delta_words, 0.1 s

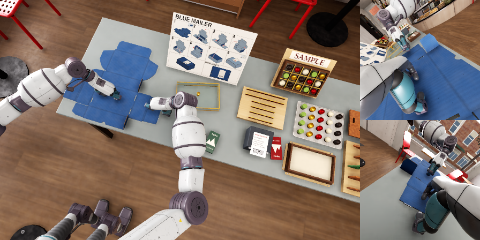R -89 1127 390, -10 99 3, -94 -10 32, 25, tips 24 27 133, 25 90 135, 9 54 93. L -354 1134 476, 2 100 0, -96 2 29, 25, tips 24 -26 133, 25 -89 135, 9 -54 93. Base. Camera 1936, 2 96 29, 100 -2 0

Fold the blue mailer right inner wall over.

R right 1 down 2 away 2 tipaway 0 open 1t500500500i500500501m500499499 L right 2 down 13 near 4 tipaway 0 open 5t501499501i499494503m500500500 B500500500
